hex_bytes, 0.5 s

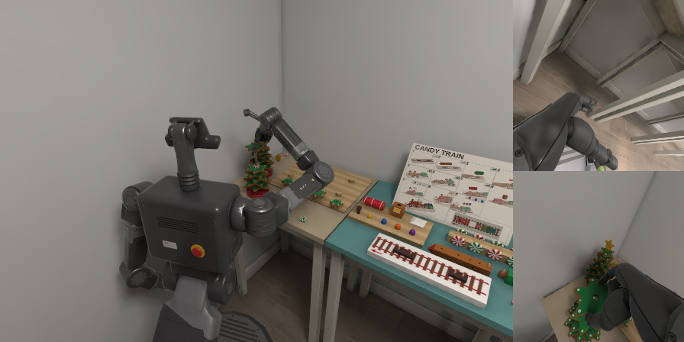R -35 554 1234, -40 91 8, 19 0 98, 37, tips 15 10 125, 15 79 125, 7 45 63, -10 42 56, -22 42 51. L -187 1177 908, 85 22 -48, -39 -33 -86, 96, tips 15 12 123, 21 -106 124, 4 -106 125, -13 -107 122, -28 -104 102. Base. Camera 1670, -3 49 87, 100 6 0

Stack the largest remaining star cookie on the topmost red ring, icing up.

7C98128A7822799831C61800800800800800800800800800800800800800800800800800800800800800000800800800800800800800800800800800800800800800800800800
